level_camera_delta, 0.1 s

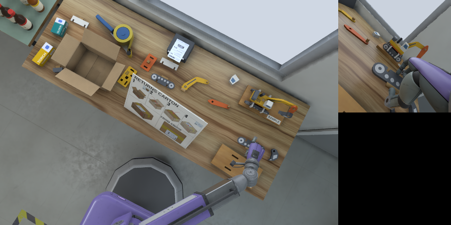R 438 1345 -39, 15 97 16, 40 -21 89, 19, tips 16 21 106, 17 76 105, 7 33 72, -8 29 66, -17 31 58. Base. Camera 1416, 1 99 10, 100 -1 0

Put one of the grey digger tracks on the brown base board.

R480510459492508509485t500503499i501495499m500500500r500500498l501500501 B500500500
